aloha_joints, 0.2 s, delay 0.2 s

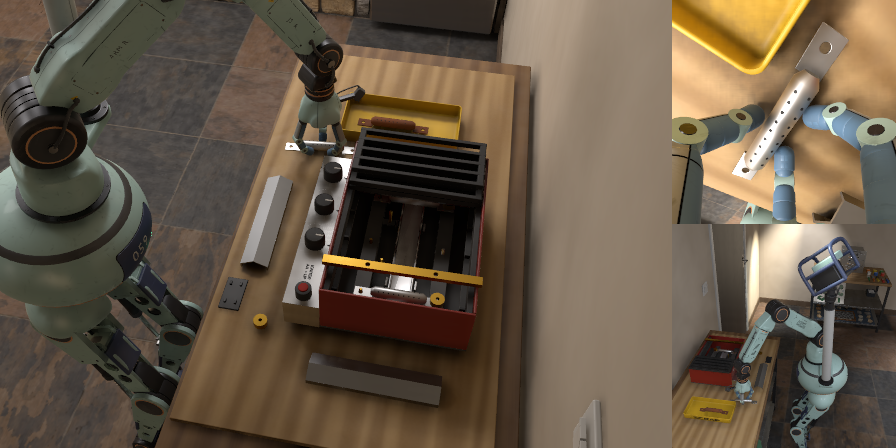R joints -39 41 102 -7 32 129, 386 319 870, 1 0 -100, 9 -100 0, 36, tips 0 -26 147, 22 13 146, -22 13 146. Torso joints 307. Base. Camera 634 -758 1954, -12 62 -77, 98 20 0
[-0.674, 0.715, 1.786, -0.116, 0.565, 2.246, 0.25, 0.000, -0.026, 0.147, 0.022, 0.013, 0.146, -0.022, 0.013, 0.146, 0.307, 0.000, 0.000, 0.000]

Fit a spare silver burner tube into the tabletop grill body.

[-0.674, 0.716, 1.786, -0.116, 0.562, 2.246, 0.19, 0.000, -0.021, 0.147, 0.018, 0.011, 0.146, -0.019, 0.011, 0.146, 0.307, 0.000, 0.000, 0.000]
